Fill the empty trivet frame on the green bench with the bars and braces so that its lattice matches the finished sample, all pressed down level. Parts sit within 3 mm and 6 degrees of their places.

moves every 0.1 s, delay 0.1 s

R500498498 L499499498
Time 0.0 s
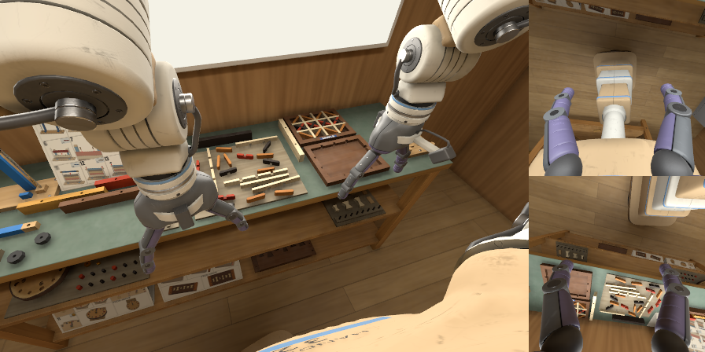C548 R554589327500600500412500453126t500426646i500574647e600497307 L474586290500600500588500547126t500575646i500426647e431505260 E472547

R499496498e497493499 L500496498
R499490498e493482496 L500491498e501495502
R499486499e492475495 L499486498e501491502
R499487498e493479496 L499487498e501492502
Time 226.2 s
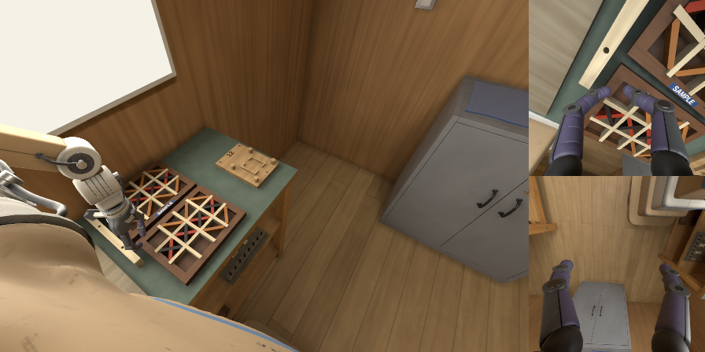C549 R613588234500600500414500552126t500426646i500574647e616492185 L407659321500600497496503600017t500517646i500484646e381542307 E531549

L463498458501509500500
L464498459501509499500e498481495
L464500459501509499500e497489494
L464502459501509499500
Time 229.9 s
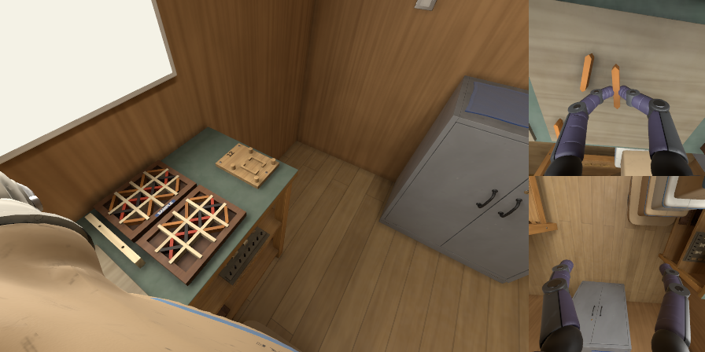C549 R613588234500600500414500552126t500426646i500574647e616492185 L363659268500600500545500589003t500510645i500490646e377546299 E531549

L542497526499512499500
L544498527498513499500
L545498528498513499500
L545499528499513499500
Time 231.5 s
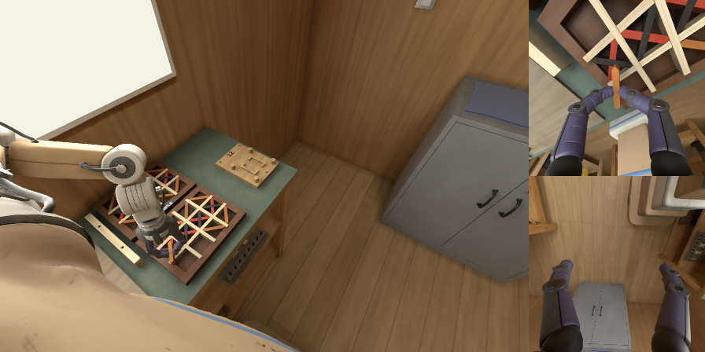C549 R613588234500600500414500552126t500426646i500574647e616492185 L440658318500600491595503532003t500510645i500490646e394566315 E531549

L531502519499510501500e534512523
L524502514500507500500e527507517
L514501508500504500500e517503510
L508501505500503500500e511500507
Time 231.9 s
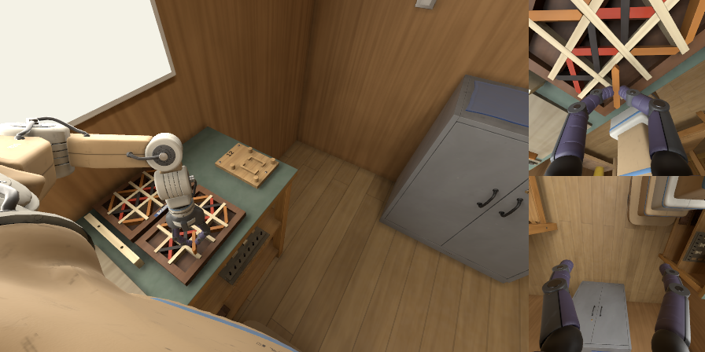C549 R613588233500600500414500552126t500426646i500574647e616491184 L451659325498599490598504521003t500510645i500490646e405569322 E531549

hold
hold
L500499499
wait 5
L499499499
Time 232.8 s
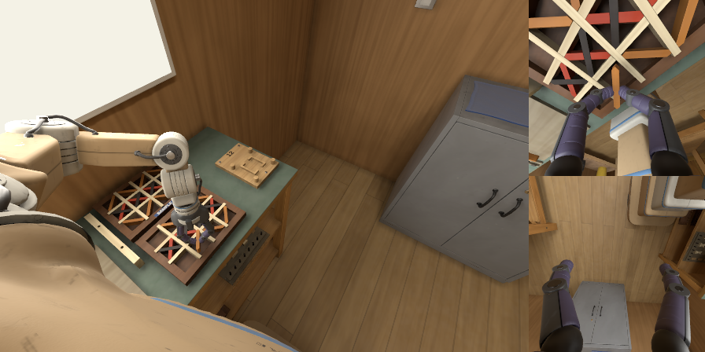C549 R613588233500600500414500552126t500426646i500574647e616491184 L452659325498599490598504519003t500510645i500490646e406569323 E531549

hold
L499499499
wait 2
L500501499
L500502500
L500503500e504498503
L500503500e504497504
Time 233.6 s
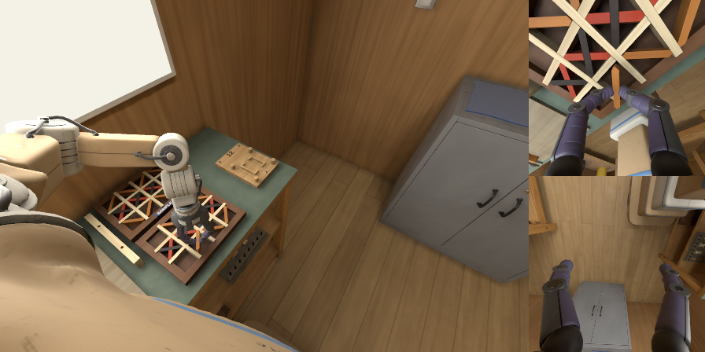C549 R613588233500600500414500552126t500426646i500574647e616491184 L452661326498599489598504519003t500510645i500490646e407569323 E531549

L500502501
L499501502
L499501501502500500500
L499502499504500501500
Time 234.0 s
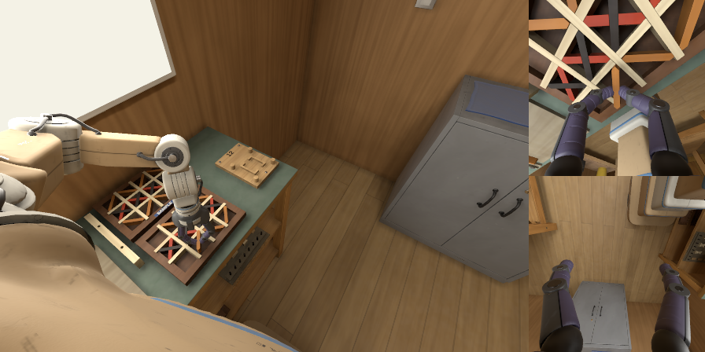C549 R613588233500600500414500552126t500426646i500574647e616491184 L452662326498599490598504519003t500510645i500490646e407569324 E531549

L499503498505500501500
L500503498506500501500
L500503497505500501500
L500504497503500501500
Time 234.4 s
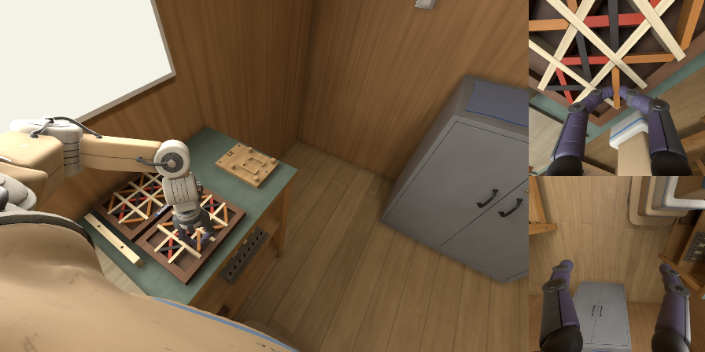C549 R613588233500600500414500552126t500426646i500574647e616491184 L452663326496600498598504520003t500510645i500490646e407570323 E531549

L500504498
L500504499501500500500
L499504498
L499503498
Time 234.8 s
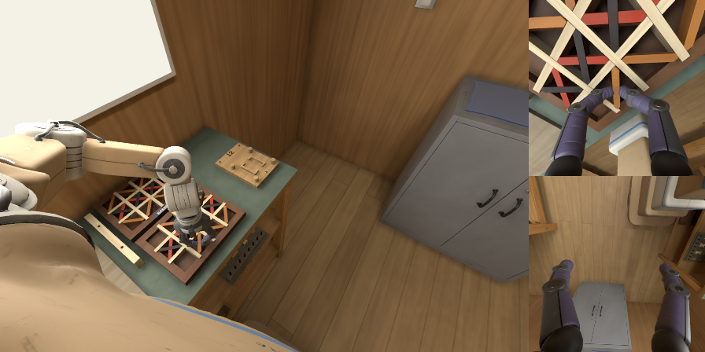C549 R613588233500600500414500552126t500426646i500574647e616491184 L452666326495600500598505520003t500510645i500490646e408572322 E531549

L500501499
hold
Lt500472484
hold
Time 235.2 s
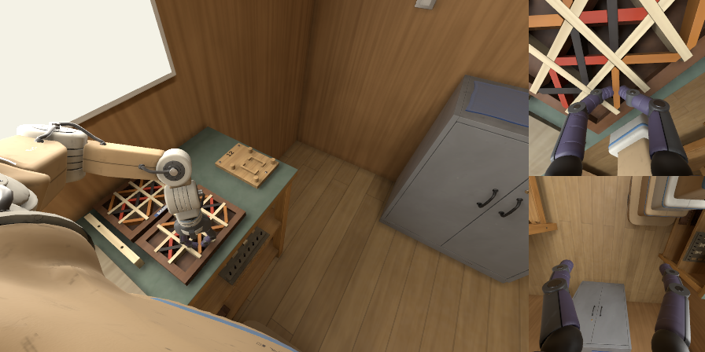C549 R613588234500600500414500552126t500426646i500574647e616491184 L452666326496600500598504520004t500510645i500490646e408572323 E531549

hold
L499500499t500485493i500524488
Lt500500499i500501500
Lt500502500i500498500
Lt500504500i500496500
hold
Li500498500
Lt500500499
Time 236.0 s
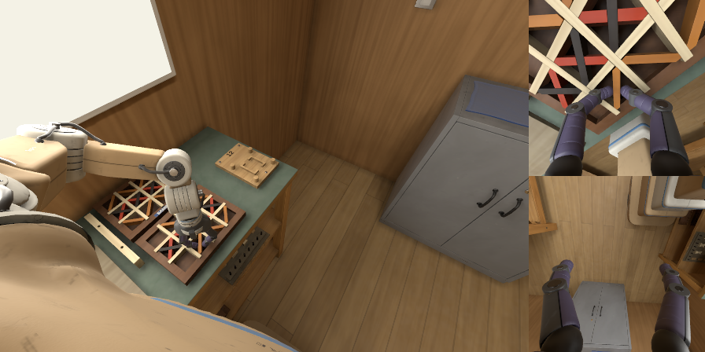C549 R613588233500600500414500552126t500426646i500574647e616491184 L452667326496600500598504520010t500514645i500488646e408572322 E531549

Lt500499500i500497501
hold
L499498499i500496501
hold
L499497499
L499496499t500501500i500495501
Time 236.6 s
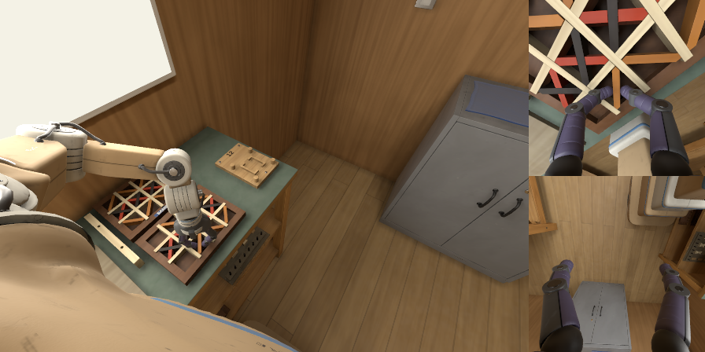C549 R613588233500600500414500552126t500426646i500574647e616491184 L452666326495600500598505520010t500513645i500486646e407572322 E531549

L499495499
L499492499
L498487498500499500500i500497500
L494485495t500501500i500499500
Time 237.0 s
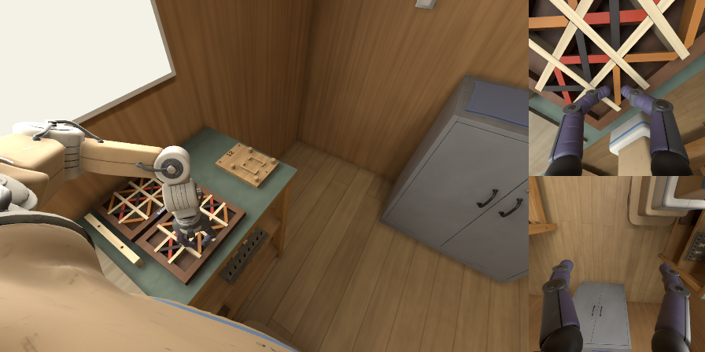C549 R613588233500600500414500552126t500426646i500574647e616491184 L451663325495600500598504520016t500514645i500482647e406570323 E531549

L488488491500498500500t500502501i500501500
L479492485500497500500t500502501
L470496479500495499500t500502501
L462497474500494499500
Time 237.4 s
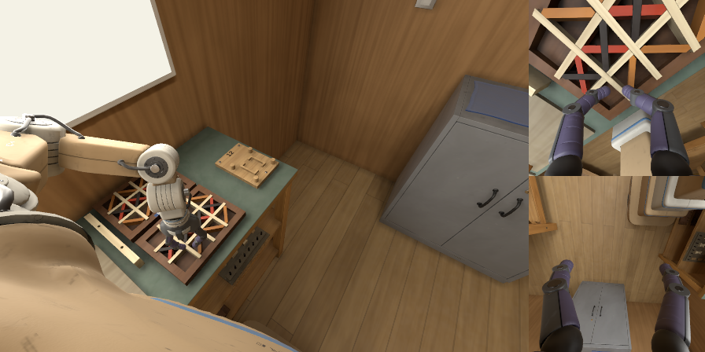C549 R613588233500600500414500552126t500426646i500574647e616491184 L443660319496600500597504525017t500516646i500483647e398565319 E531549

L458498471500493499500t500501500
L456499470500493499500
L456499469500493499500
L457498469500493499500
